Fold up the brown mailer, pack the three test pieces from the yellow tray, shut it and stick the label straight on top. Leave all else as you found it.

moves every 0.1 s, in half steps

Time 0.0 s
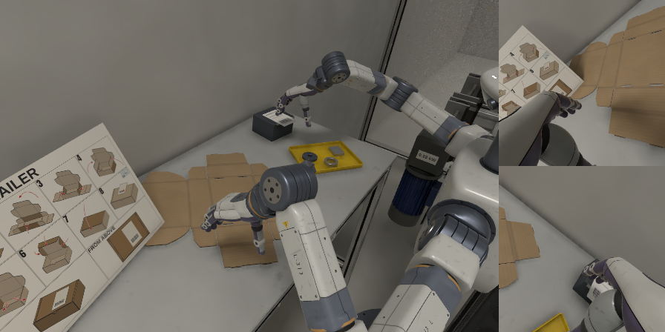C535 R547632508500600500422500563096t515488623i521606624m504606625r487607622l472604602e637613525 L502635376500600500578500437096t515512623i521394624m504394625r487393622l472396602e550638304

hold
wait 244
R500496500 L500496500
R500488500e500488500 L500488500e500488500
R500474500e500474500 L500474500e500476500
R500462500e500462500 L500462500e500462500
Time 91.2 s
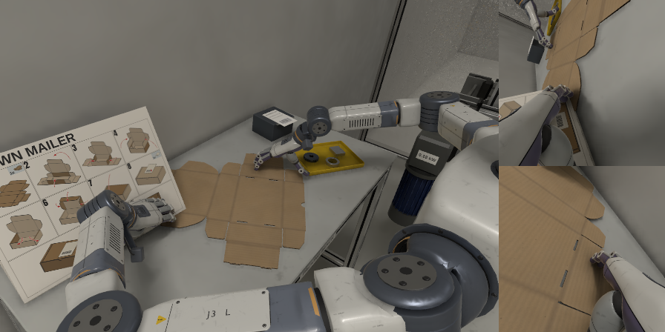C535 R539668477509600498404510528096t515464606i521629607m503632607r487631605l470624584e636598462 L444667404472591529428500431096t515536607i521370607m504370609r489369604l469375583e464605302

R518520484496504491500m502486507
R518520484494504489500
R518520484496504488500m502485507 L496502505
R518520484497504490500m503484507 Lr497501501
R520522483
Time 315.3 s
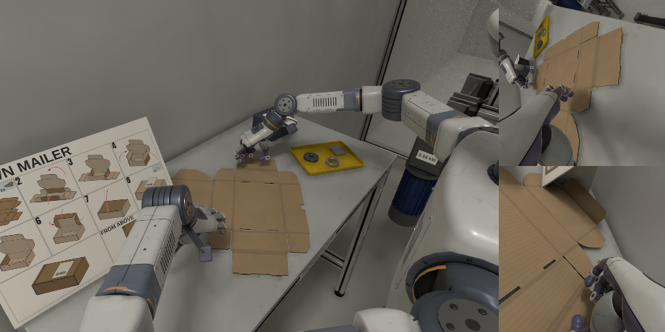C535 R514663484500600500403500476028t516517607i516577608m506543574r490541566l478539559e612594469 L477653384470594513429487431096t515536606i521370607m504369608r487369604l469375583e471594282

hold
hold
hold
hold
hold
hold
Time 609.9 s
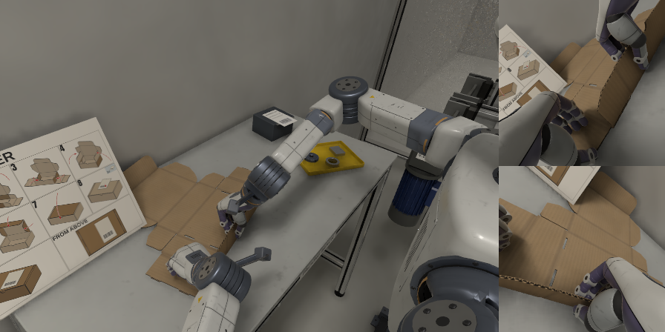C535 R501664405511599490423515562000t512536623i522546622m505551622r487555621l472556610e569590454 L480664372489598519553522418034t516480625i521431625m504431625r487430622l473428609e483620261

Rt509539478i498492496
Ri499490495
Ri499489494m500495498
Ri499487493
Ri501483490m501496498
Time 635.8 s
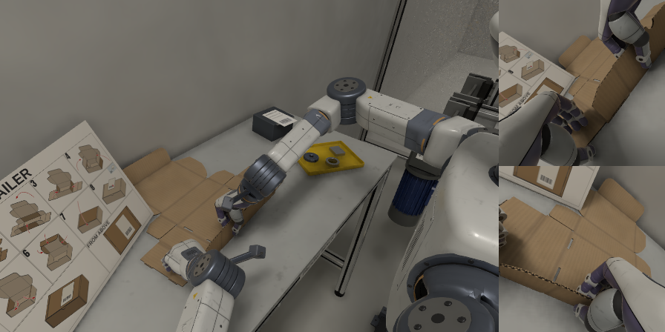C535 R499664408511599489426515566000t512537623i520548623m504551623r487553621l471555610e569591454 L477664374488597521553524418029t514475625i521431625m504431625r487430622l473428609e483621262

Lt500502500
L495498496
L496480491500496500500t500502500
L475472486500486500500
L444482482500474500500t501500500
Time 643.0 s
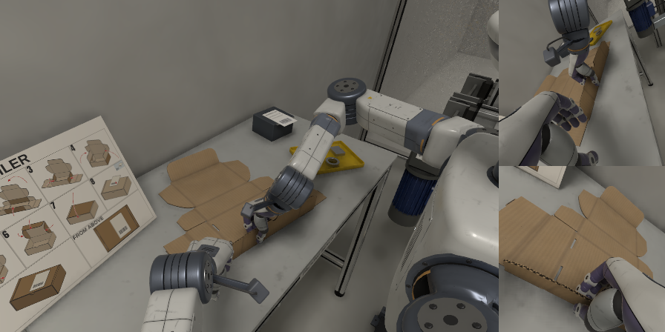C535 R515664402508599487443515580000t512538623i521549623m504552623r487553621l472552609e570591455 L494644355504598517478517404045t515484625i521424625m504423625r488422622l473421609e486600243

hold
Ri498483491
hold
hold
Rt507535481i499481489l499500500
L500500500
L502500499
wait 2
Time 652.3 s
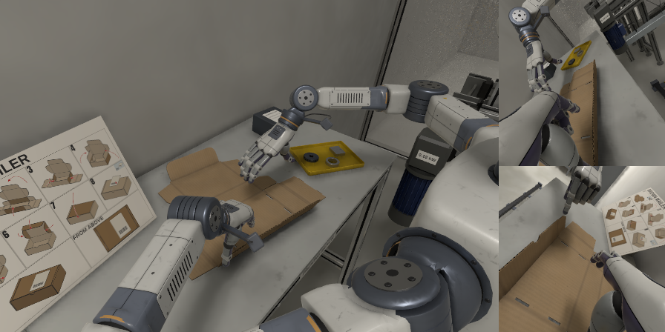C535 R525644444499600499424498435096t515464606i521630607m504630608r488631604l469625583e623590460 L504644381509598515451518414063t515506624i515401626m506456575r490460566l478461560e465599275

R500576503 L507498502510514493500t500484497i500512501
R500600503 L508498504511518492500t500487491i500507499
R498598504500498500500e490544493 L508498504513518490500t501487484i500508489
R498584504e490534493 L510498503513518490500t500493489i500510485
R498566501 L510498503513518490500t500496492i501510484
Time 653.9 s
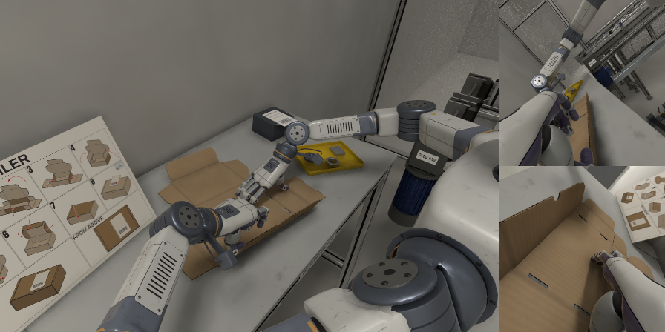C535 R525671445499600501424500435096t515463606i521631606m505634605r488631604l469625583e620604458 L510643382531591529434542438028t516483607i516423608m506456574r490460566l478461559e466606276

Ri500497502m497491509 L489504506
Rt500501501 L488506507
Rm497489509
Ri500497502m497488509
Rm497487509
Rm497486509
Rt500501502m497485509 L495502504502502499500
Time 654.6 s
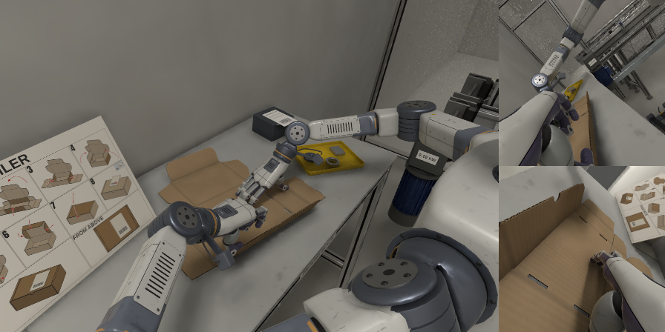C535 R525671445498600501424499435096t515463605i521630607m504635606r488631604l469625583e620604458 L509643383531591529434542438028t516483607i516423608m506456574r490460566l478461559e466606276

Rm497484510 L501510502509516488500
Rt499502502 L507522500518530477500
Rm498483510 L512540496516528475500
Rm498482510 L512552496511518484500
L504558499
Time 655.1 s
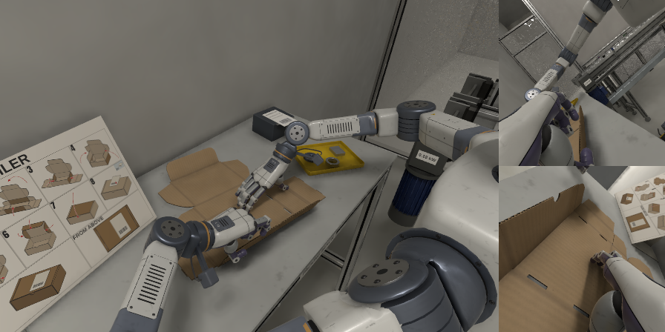C535 R525671445498600501424499435096t515463606i521629607m504634606r488631604l469625583e620604458 L513649382547582531431557455028t516483607i516423608m506456574r490460566l478461559e468615279

Ri500498501m497481510 L493556508
Rm498480510 L480540523e500516523
L466518538e494510535
Ri501499501m498480511 L457500550499498498500e493506540
Rt499503503i501500501m498479511 L457494550499494498500
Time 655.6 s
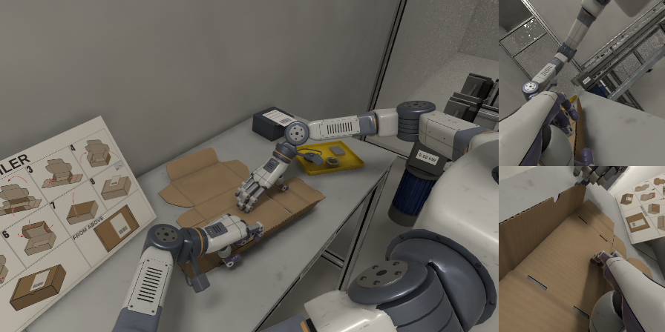C535 R524671445498600501424499435096t515463606i521628607m504633606r488631604l469625583e620604458 L508656387548582531431558456028t516483607i516423608m506456574r490460566l478461559e468619285

L461494552500490500500t499500500
Ri501500500m498478511 L465498554498490501500
Ri501500500 L477498560500488500500t499501500
Rm498477511 L491498562500488500500
Rt500503503i501501500 L512498556500488500500t498500499
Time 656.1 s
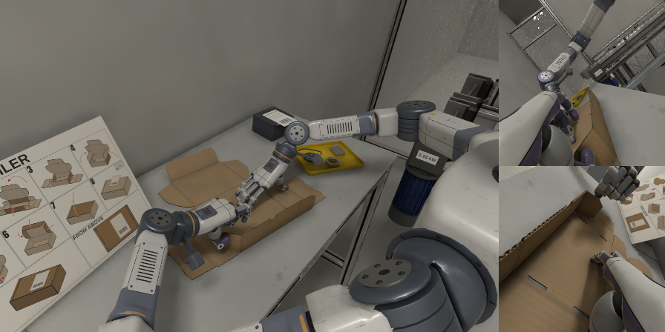C535 R524671445498600501424499435096t515463606i521629608m504633606r488631604l469625583e620604458 L503654400545582535435558450029t517484607i516423608m506456574r490460566l478461559e468621294

Rm498476512 L528496547500490500500e496500525
L543496533t498499499
Rm498475512 L550498520
L553504507
Rm498474512 L553512497
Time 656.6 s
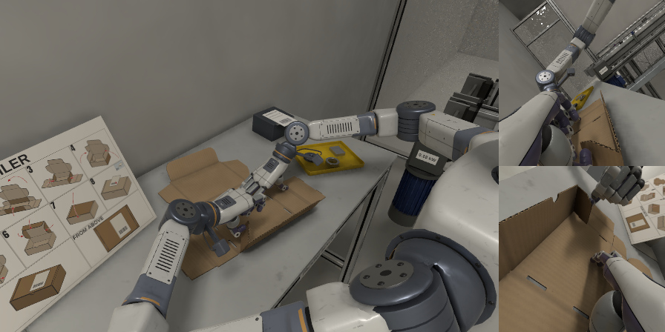C535 R524670445498600501424499434096t515463606i521630607m504633607r488631604l469625583e620604458 L514653406543582537437557447028t515483606i516423608m506456574r490460566l478461559e468622298

L536512495t501500500
Ri501500500
Rm499474512 L498504504
Ri500500499
Rt500504503m499474511 Lt501501500
hold
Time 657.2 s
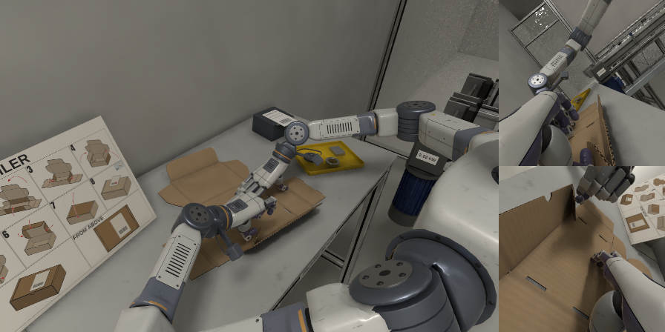C535 R524670445498600501424499435096t515463606i522630607m504632607r488631604l469625583e620604458 L519654405544582537438557447028t516483606i516423608m506456574r490460566l478461559e468623297

Rm499473511 L496504505
Rt499504503
L498506507
hold
Rm499475511
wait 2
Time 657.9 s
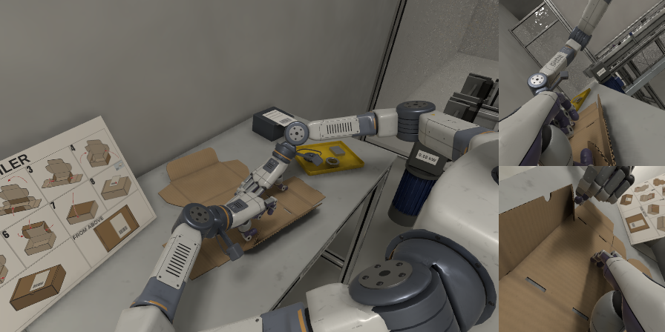C535 R524670444498600501424499435096t515463606i522630606m504631607r488631604l469625583e620604458 L519654405544582537438558447028t516483607i516423608m506456574r490460566l478461559e468623298

L480478517494500505500
Rt500504504 L460454527488500511500
L434454532485500516500e475442534
L415478527483500520500e480446533
Rt500504503 L392500524480498523500e485454534
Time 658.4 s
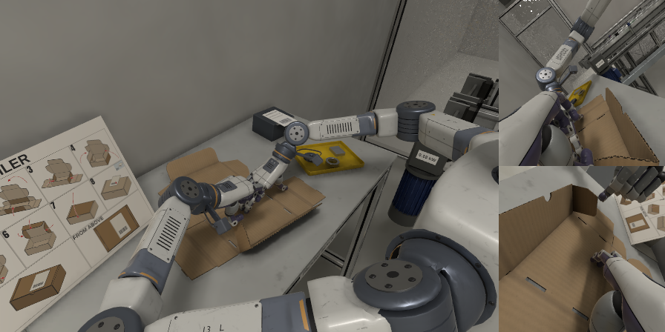C535 R524670444498600501424499435096t515463606i522630606m504631607r488631604l469625583e619604458 L508647410535589530432546443029t516483607i516423608m506456574r490460566l478461559e464613304

L380516520478498524500e489460536
Rm499476512 L379528519478500524500
L387536520481500522500
L406554526483500518500
L423570528488500514500
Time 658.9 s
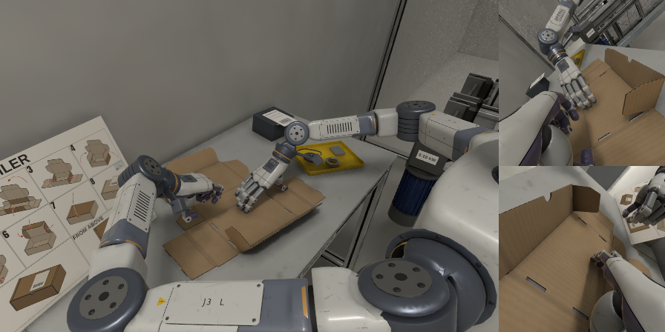C535 R524670444498600501424499435096t515464606i522630606m504631607r488631604l469625583e620604458 L480654413517597515426522437029t516483607i516423608m506456574r490460566l478461559e463608314

L439576529490500510500
L448574524492500509500
L466562518495500506500
L486548511
Rt500504503 L500528510
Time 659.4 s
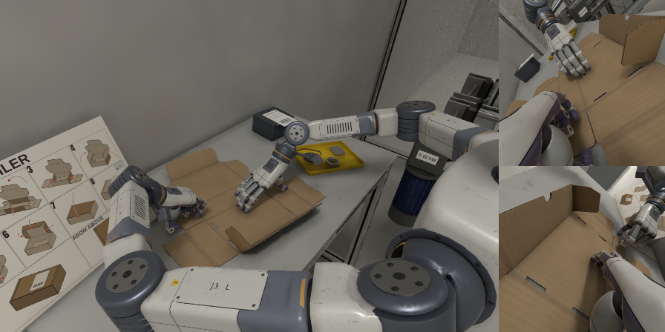C535 R524670444498600501424499435096t515464606i522630606m504631607r488631604l469625583e620604458 L470669417511599509425514436029t516483607i516423608m506456574r490460566l478461559e467612324

L507514512e500496507
L511508514e499492506
L509506516e502500506
L507498512505500494500t500499500e502508499
L506488511510500487500
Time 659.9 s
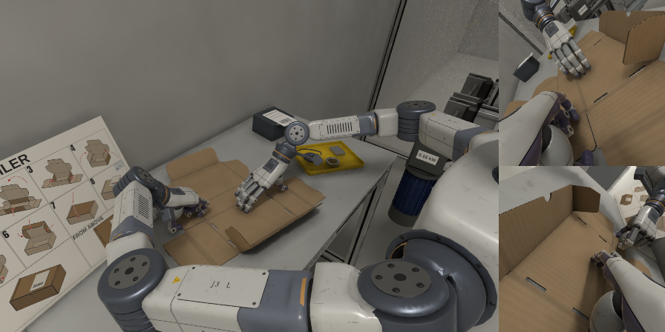C535 R524670444498600501424499435096t515464606i522630606m504631607r488631604l469625583e620604458 L472669419511599510425515436031t517485607i516423608m506456574r490460566l478461559e467612325

L504480509514500482500
L506474511514500479500t499496498
L507476512517502480500
Rt501503503 L510476513517502480500
Rm498476511 L511478514516502481500t499495497
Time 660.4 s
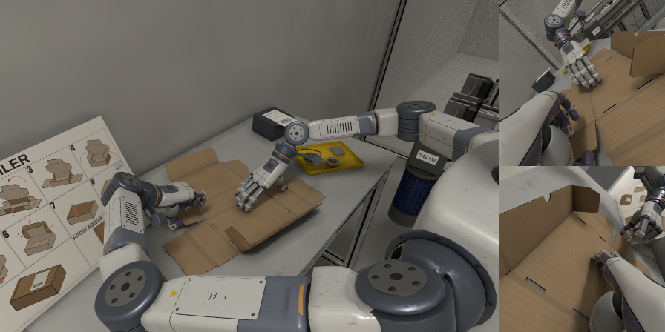C535 R524670444497600501424499435096t515464606i522630606m504631608r488631604l469625583e620604458 L472663419525594523429534439031t517486607i516423608m506456574r490460566l478461559e467615322

L513478518514502479500
L521480524511502484500t499495498
L529482531507500490500
Rm499476511 L538488537t498498499
L541500541t498500500e504500519
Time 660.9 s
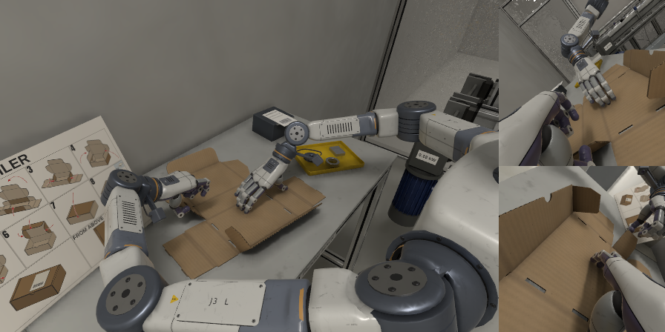C535 R524670444497600501424499435096t515464606i522630606m503630608r488631604l469625583e620604457 L476654422534589531432545442024t516478605i516423608m506456574r490460566l478461559e468616322

L543510543t499503501
L540520543t499505502
Rm501476511 L536526541497502500500t500509503
L532514539496500501500t500506501
L531514534493500508500
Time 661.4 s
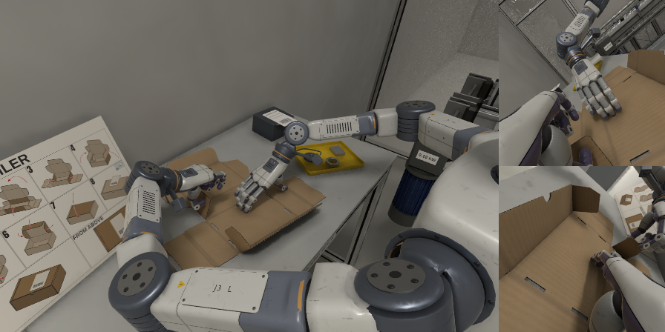C535 R524670444498600501424499435096t516463606i522630606m504631608r488631604l469625583e620604458 L486656431534590529432544442029t515483607i516423608m506456574r490460566l478461559e470617328

L530524533491500512500t501502500
L527532530488500514500
L523536528485500514500
Rm499476511 L518540524485500514500e509486531
Rt500504502 L514540522488500514500t501500500
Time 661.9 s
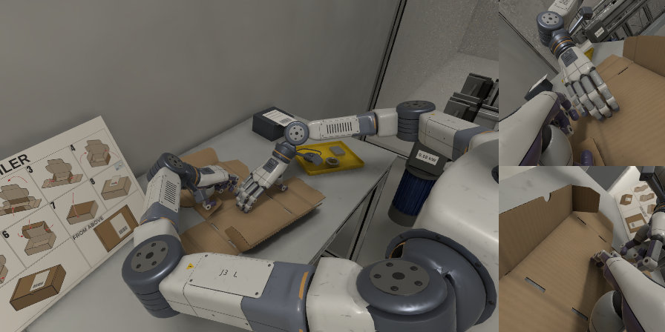C535 R524670444498600501424499435096t516464606i522630606m504631608r488631604l469625583e620604458 L493663437523595519427530438030t516485607i516423608m506456574r490460566l478461559e472615336

L505530514t501499499
Lt500499499
Rt500503502 L498508504498500501500
Rt499502502
hold
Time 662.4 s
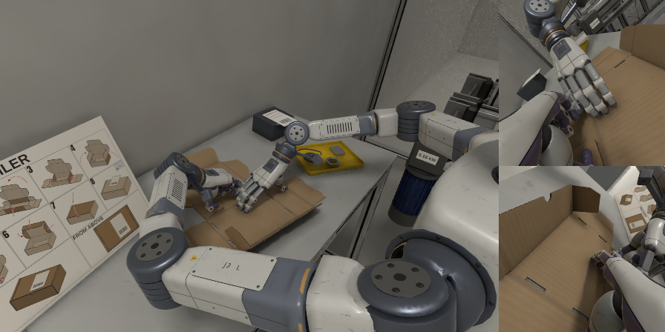C535 R524670444497600501424499435096t515464606i522630606m504631608r488631604l470624584e620604458 L494666438519597516426525437029t516483607i516423607m506456574r490460566l478461559e473614338

hold
Rt500501501 L489478498
L480448490
L465428477
L455434464498500501500e470460460
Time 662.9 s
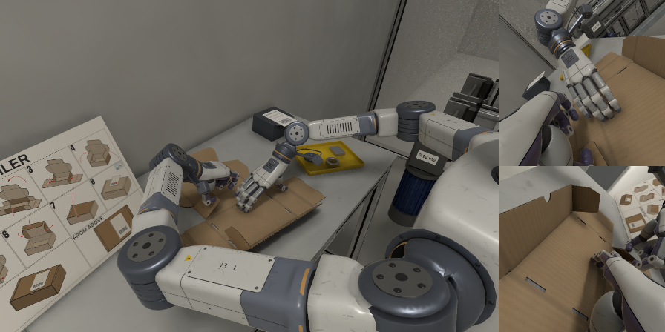C535 R524670444497600501424499435096t515464606i522630606m504631608r488631604l469625583e620604458 L491657435518597516426525437028t516483607i516423607m506456574r490460566l478461559e470610335

L447456443497500502500e468466441
L444484419494500505500e469478423
L442504401492500506500e471486409
L444514397492500506500e477490407
L455528404e485498414
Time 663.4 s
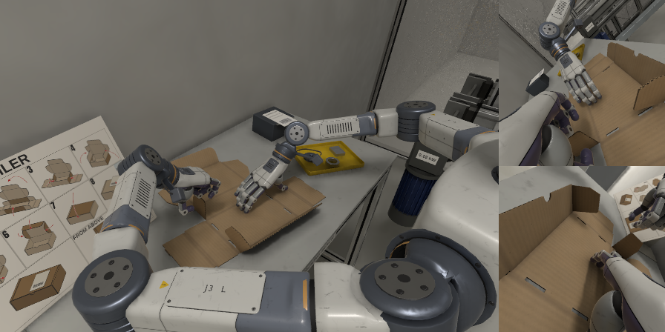C535 R524670444497600501424499435096t515464606i522630606m504631608r488631604l469625583e620604458 L478651414513598513425519436028t516483607i516423607m506456574r490460566l478461559e463604315

Rt500501501 L467544417494500502500
L475554424
L477558427495500504500
L481556434
L483554445
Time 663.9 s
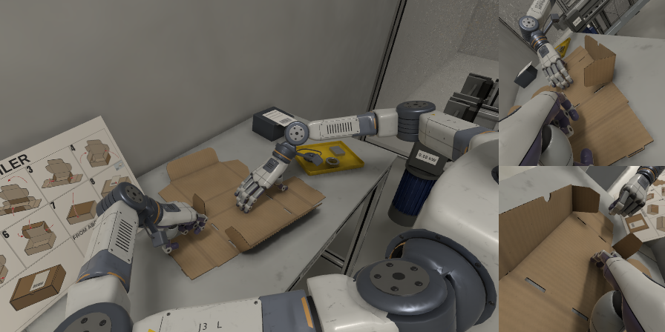C535 R524670444497600501424499435096t515463606i522630606m504631608r488631604l469625583e620604458 L472663393511599510425515435028t516483607i516423607m506456574r490460566l478461559e462607298

L489548468497502500500
L494542492
L502526509
L505512514
L509508516
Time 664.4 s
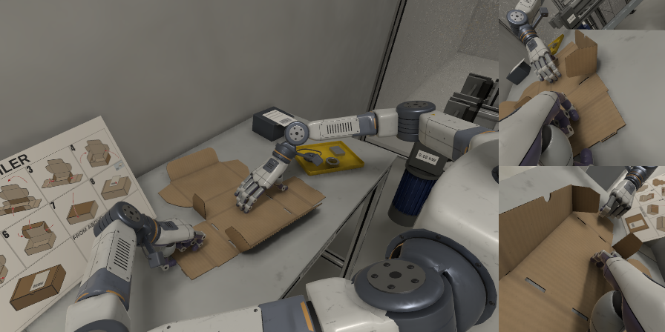C535 R524670444497600501424499435096t515463606i522630606m504631608r488631604l469625583e620604458 L472670389510599509424514436028t516483607i516423607m506456574r490460566l478461559e463609295

L510506517
Rt499501500m499477511 L507496512506500491500e498496501
L506486511511500484500t500499500e501502492
L503476510516500481500t500497499e503508488
Rt500501501 L506474511517500480500e504512489
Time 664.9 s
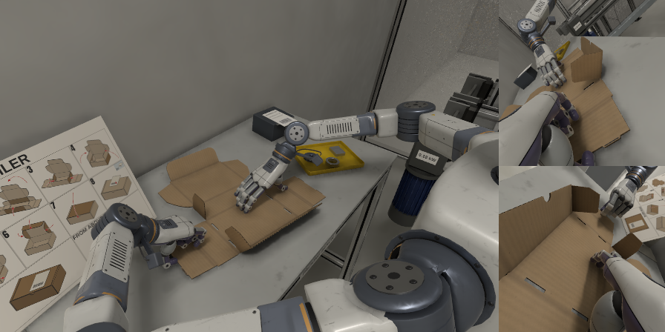C535 R524670444497600501424498435096t515463605i522630606m504630608r488631604l469625583e620604458 L473667390517597515426523437031t516486608i516423607m506456574r490460566l478461559e463609294

L507472512519500478500t499495498
L511474514516500478500
Rt500500501 L514474519514502479500t499494497
L517476522514502482500
L523476528510500487500t499496498
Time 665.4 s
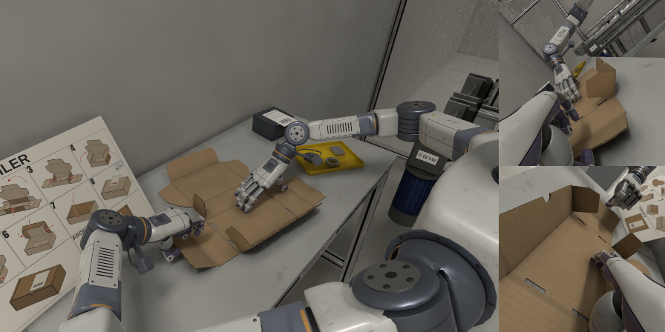C535 R524670444497600501424498435096t515463605i522630606m504630608r488631604l469625583e620604457 L475659392532591528431542441028t517483606i516423607m506456574r490460566l478461559e464612292

Rm499478511 L533478533
Rm499479511 L539476541
L541472544500502497500t499500500
L541460544t500501500
Rt500501500 L545452546t500502501e493486528
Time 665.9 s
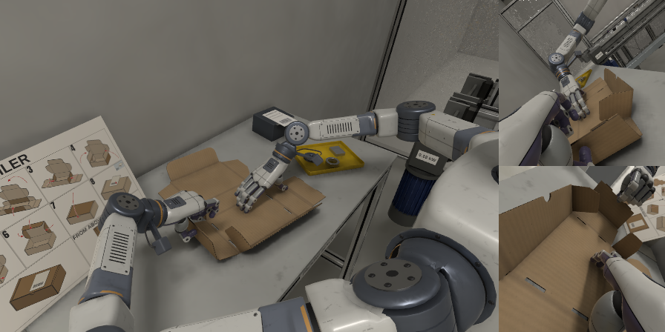C535 R524670444497600501424499435096t515463606i522630606m504631608r488631604l469625583e620604458 L484650399535589530432546442026t516480606i516423607m506456574r490460566l478461559e464611295

L553456553498500501500e492480536
L556464558495500504500t500502500e493478543
L561478561493500508500t500501500e494478555
L564490565490500510500t500501500
Rt501500500 L561504561490500510500
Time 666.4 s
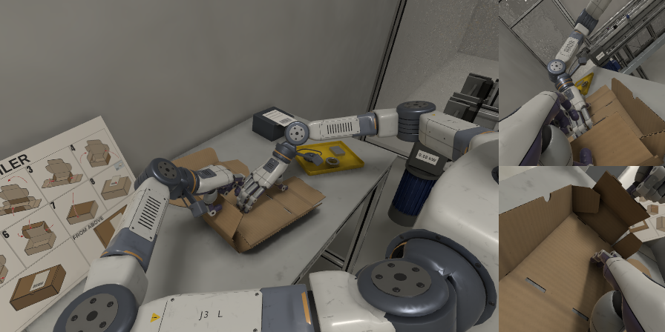C535 R524670444497600501424498435096t515463605i522630606m504631608r488631604l469625583e620604458 L499642412530592526430540441028t515483606i516423607m506456574r490460566l478461559e462606307

L554512555490500510500
L532512536t501501500
hold
L496506505
hold
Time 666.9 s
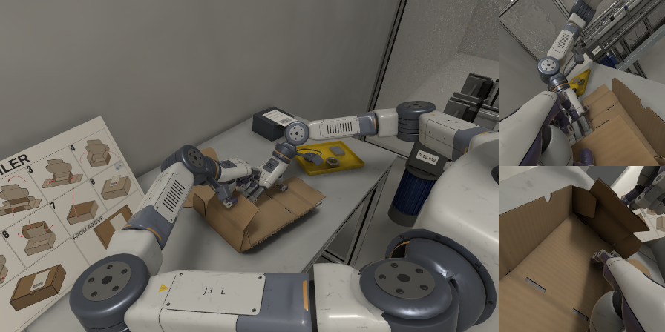C535 R524670444497600501424498435096t515463605i522630606m504631608r488631604l469625583e620604458 L506643419526594522428534439028t516483607i516423607m506456574r490460566l478461559e463605316

hold
L485476496504500495500
L475444486507500490500
L467424480510498487500e491482462
L470430480509500488500e493484468
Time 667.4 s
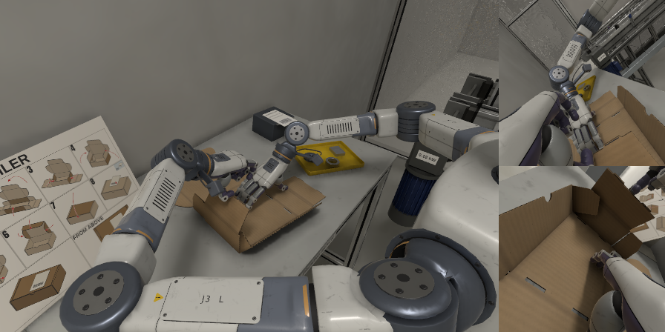C535 R524670444497600501424498435096t515463605i522630606m504631608r488631604l469625583e620604458 L503633416530592526430540441029t516483607i516423607m506456574r490460566l478461559e462603311

Rt500500499 L478458491505500494500e496488481
L488486501
hold
hold
L503508508488478504500t499504504i499495506
